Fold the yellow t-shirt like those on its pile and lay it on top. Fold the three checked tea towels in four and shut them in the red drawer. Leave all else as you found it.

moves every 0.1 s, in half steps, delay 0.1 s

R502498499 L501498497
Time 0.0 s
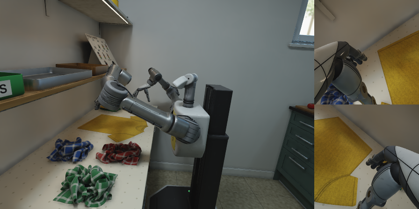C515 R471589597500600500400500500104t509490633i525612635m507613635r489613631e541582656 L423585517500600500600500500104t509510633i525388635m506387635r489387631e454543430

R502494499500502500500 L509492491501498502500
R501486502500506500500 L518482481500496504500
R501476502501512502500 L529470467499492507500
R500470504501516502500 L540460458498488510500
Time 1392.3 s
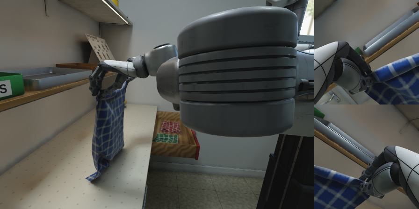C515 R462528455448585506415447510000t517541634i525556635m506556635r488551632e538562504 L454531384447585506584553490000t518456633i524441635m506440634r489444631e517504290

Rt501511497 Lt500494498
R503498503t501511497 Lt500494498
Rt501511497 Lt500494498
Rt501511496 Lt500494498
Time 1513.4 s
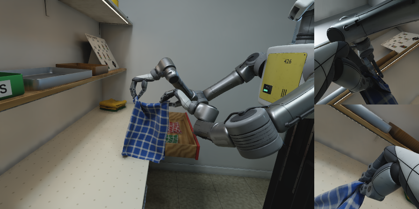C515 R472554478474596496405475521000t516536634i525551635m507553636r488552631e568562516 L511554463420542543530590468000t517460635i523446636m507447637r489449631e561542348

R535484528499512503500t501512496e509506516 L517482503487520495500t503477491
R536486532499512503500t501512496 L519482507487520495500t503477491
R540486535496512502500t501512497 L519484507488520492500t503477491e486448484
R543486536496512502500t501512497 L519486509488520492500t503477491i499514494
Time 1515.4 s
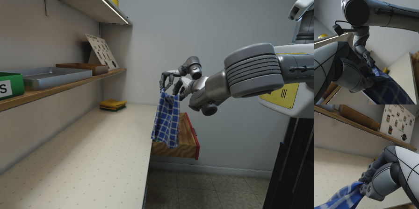C515 R509547513466594499420472554000t516536634i525551635m507553636r488552631e590575532 L529547476460572556513566426000t517460635i526448635m507447637r489449631e552505345

Rt501512496 Lt503477491
Rt501512496 Lt503477491
Rt501512497 Lt503477491
Rt501512497 Lt503477491
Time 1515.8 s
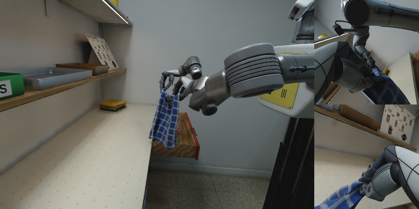C515 R509547513466594499420472554000t516536634i525551635m507553636r488552631e590575532 L529547476460572556513566426000t517460635i526448635m507447637r489449631e552505345

Rt501512496 Lt503477491
Rt501512496 Lt503477491
Rt501512496 Lt503477491
Rt501512497 Lt503477491
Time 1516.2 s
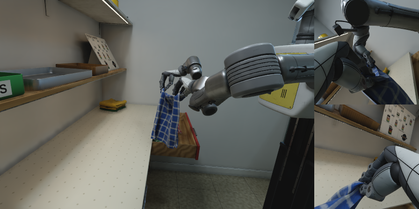C515 R509547513466594499420472554000t516536634i525551635m507553636r488552631e590575532 L529547476460572556513566426000t517460635i526448635m507447637r489449631e552505345

Rt501512497 Lt503477491
Rt501512497 Lt503477491
Rt501512496 Lt503477491
Rt501512496 Lt503477491
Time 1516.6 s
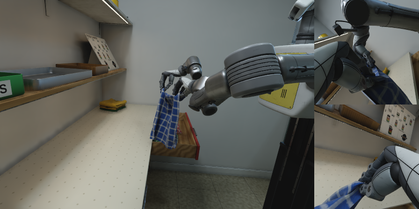C515 R509547513466594499420472554000t516536634i525551635m507553636r488552631e590575532 L529547476460572556513566426000t517460635i526448635m507447637r489449631e552505345

Rt501512496 Lt503477491
Rt501512497 Lt503477491
Rt501512497 Lt503477491
Rt501512496 Lt503477491
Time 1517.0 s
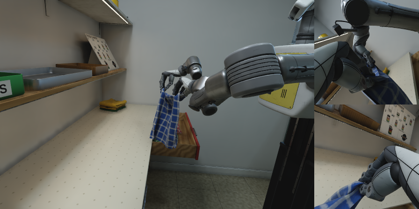C515 R509547513466594499420472554000t516536634i525551635m507553636r488552631e590575532 L529547476460572556513566426000t517460635i526448635m507447637r489449631e552505345

Rt501512496 Lt503477491
Rt501512496 Lt503477491
Rt501512497 Lt503477491
Rt501512497 Lt503477491
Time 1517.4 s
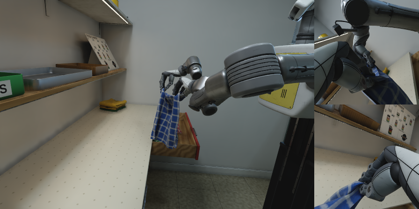C515 R509547513466594499420472554000t516536634i525551635m507553636r488552631e590575532 L529547476460572556513566426000t517460635i526448635m507447637r489449631e552505345

Rt501512497 Lt503477491
Rt501512496 Lt503477491
Rt501512496 Lt503477491
Rt501512496 Lt503477491
